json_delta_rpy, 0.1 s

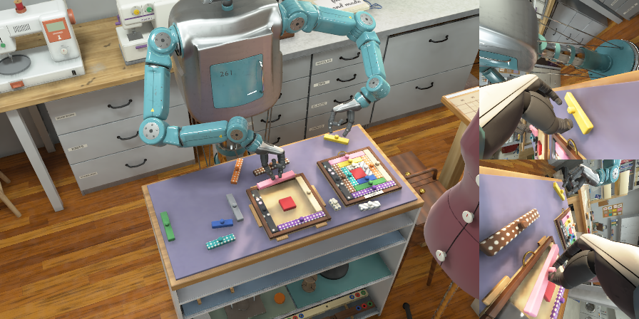R 465 16 79, 53 1 -85, -2 100 0, 3, tips 15 33 124, 17 57 126, 7 45 63. L 321 330 54, 40 -36 -85, 67 75 0, 22, tips 15 -21 125, 15 -73 125, 7 -43 74. Base. Camera 1480 -440 1293, -67 21 -71, 34 94 -3

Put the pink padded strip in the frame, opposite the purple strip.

{"right": {"position": {"x": -0.1, "y": 0.8, "z": -3.5}, "grip": 0.00, "thumb": {"thumb_x": 0.0, "thumb_y": -3.1, "thumb_z": 1.1}, "index": {"index_x": -0.8, "index_y": 3.2, "index_z": 1.2}}}
